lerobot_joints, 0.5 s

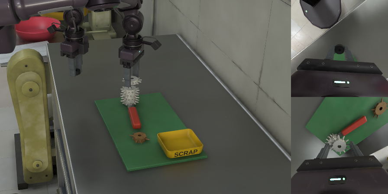R joints 101 12 -115 82 -69 14 15, 513 -39 132, -1 0 -100, -56 -83 0, 67. L joints 102 22 -111 124 -71 0 150, 332 54 136, 0 0 -100, 64 77 0, 30. Torso joints 745. Base. Camera 154 -1512 872, 24 85 -47, 97 -25 3
{"right_j1.pos": 100.6, "right_j2.pos": 12.1, "right_j3.pos": -115.0, "right_j4.pos": 82.4, "right_j5.pos": -68.5, "right_j6.pos": 13.5, "right_j7.pos": 14.8, "right_grip.pos": 61, "left_j1.pos": 101.8, "left_j2.pos": 22.2, "left_j3.pos": -111.0, "left_j4.pos": 123.6, "left_j5.pos": -70.6, "left_j6.pos": 0.2, "left_j7.pos": 149.5, "left_grip.pos": 27, "t1.pos": 744.8, "forward.pos": 0.0, "left.pos": 0.0, "turn_left.pos": 0.0}

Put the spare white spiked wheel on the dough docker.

{"right_j1.pos": 99.7, "right_j2.pos": 5.8, "right_j3.pos": -112.5, "right_j4.pos": 84.0, "right_j5.pos": -69.1, "right_j6.pos": 11.9, "right_j7.pos": 17.2, "right_grip.pos": 52, "left_j1.pos": 101.8, "left_j2.pos": 22.2, "left_j3.pos": -110.9, "left_j4.pos": 123.5, "left_j5.pos": -70.6, "left_j6.pos": 0.2, "left_j7.pos": 149.5, "left_grip.pos": 0, "t1.pos": 744.8, "forward.pos": 0.0, "left.pos": -0.1, "turn_left.pos": 0.0}
